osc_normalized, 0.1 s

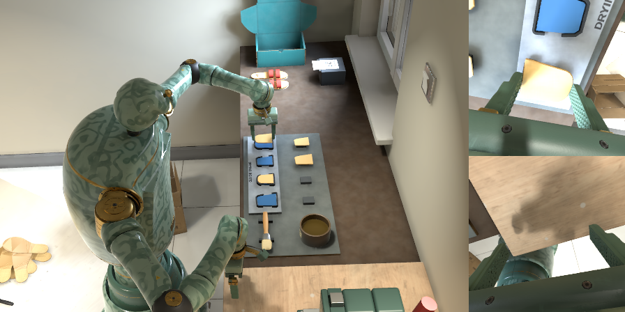R 394 -220 868, -1 -1 -100, 0 -100 1, 110. L 433 450 860, 0 0 -100, -100 -9 0, 66. Base. Camera 565 -1159 2171, -12 75 -66, 99 10 -7

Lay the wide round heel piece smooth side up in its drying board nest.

[0.000, 0.000, 0.000, 0.000, 0.000, 0.000, -1.00, 0.000, 0.000, 0.000, 0.000, 0.000, 0.000, -0.09, 0.000, 0.000, 0.000]
